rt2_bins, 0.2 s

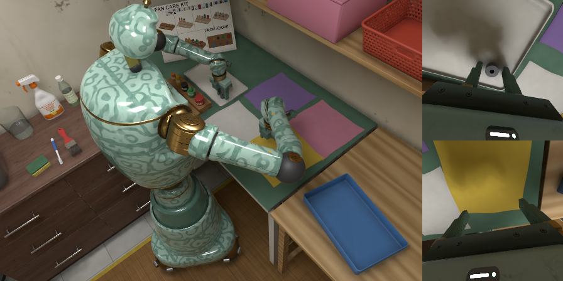R 390 -242 122, 0 0 -100, 0 -100 0, 110. L 467 205 18, 1 -1 -100, 12 -99 1, 44. Base. Camera -168 -846 1237, 27 56 -79, 80 -59 -14

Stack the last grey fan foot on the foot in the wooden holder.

0 128 128 128 128 128 128 0 128 128 128 128 128 128 162 128 128 128
